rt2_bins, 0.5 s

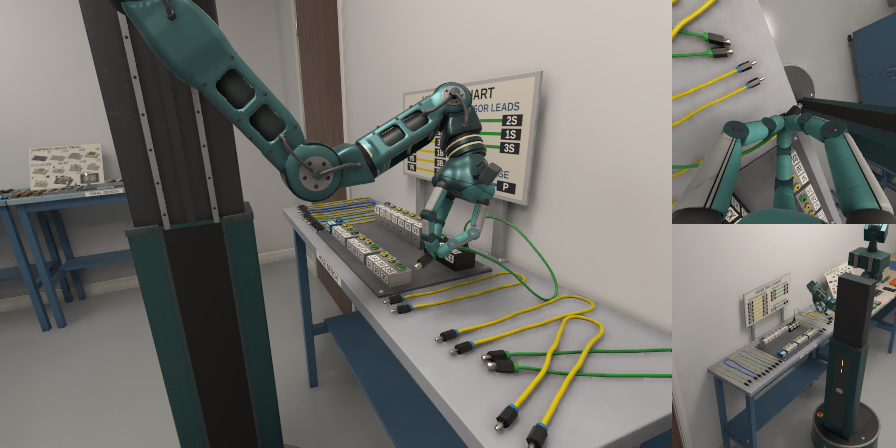R 178 388 1015, 10 -48 -87, -78 -59 23, 2, tips 0 -9 152, 8 5 150, -8 5 152. Base. Camera 630 72 1230, -91 29 -30, 32 95 -6

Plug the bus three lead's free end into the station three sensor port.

0 115 127 167 195 125 144 255 128 128 128 128 128 128 128 128 128 128 128 128
